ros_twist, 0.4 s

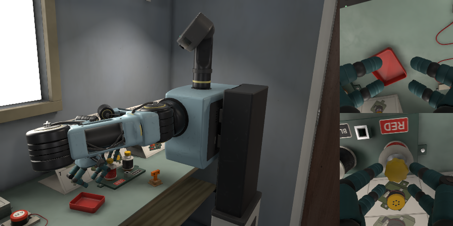R 506 1 103, 0 0 -100, 9 100 0, 36, tips 18 -26 131, 19 26 131, -19 25 131, -19 -25 131. L 351 242 132, 0 0 -100, 23 97 1, 32, tips 19 24 109, 19 -24 109, -19 -24 110, -19 24 109. Base. Camera -341 834 622, 51 -82 -24, -85 -53 3

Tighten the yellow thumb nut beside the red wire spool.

right_twist: {linear: {x: -0.019, y: 0.034, z: 0.000}, angular: {x: -0.01, y: 0.00, z: 2.17}}
right_gripper: {position: 0.036}
right_thumb: {thumb_x: 0.000, thumb_y: 0.000, thumb_z: 0.000}
right_index: {index_x: 0.000, index_y: 0.000, index_z: 0.000}
right_middle: {middle_x: 0.000, middle_y: 0.000, middle_z: 0.000}
right_ring: {ring_x: 0.000, ring_y: 0.000, ring_z: 0.000}
left_twist: {linear: {x: 0.000, y: 0.000, z: 0.000}, angular: {x: 0.00, y: 0.00, z: 0.00}}
left_gripper: {position: 0.032}
left_thumb: {thumb_x: 0.000, thumb_y: 0.000, thumb_z: 0.000}
left_index: {index_x: 0.000, index_y: 0.000, index_z: 0.000}
left_middle: {middle_x: 0.000, middle_y: 0.000, middle_z: 0.000}
left_ring: {ring_x: 0.000, ring_y: 0.000, ring_z: 0.000}
cmd_vel: {linear: {x: 0.000, y: 0.000}, angular: {z: 0.000}}
